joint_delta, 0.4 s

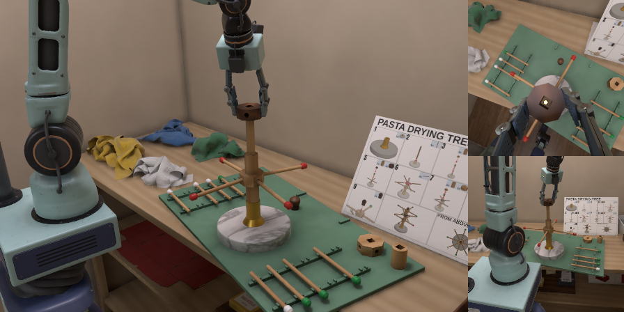R joints 21 4 4 108 19 58 -64, 481 -56 368, 26 21 -94, 63 -78 0, 59. Torso joints 396. Base. Camera -174 -966 700, 51 77 -38, 82 -57 -5

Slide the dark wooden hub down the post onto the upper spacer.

R500536501565522405460491 B500500500
